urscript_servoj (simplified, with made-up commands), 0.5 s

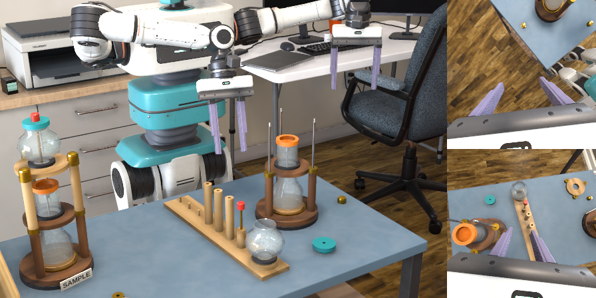R joints 115 21 -107 101 -90 80 97, 511 -82 207, 36 -11 -93, -32 -95 -1, 50. L joints 118 71 -98 105 -76 106 2, 400 380 258, 0 0 -100, -55 -83 0, 100. Torso joints 392. Base. Camera 1709 -756 779, -81 44 -39, 49 87 -2
right: servoj([2.0079, 0.3633, -1.8658, 1.7591, -1.5781, 1.3997, 1.6963])
right: rq_move(156)
left: servoj([2.0590, 1.2469, -1.7019, 1.8354, -1.3312, 1.8539, 0.0290])
left: rq_move(57)
set_torso([0.392])
set_base([0.000, 0.000, 0.0000])

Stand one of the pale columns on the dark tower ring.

right: servoj([1.8864, 0.4058, -1.9579, 1.6226, -1.7405, 1.2779, 1.5755])
left: servoj([2.0598, 1.2478, -1.7019, 1.8374, -1.3318, 1.8545, 0.0299])
set_base([0.000, 0.000, 0.0002])
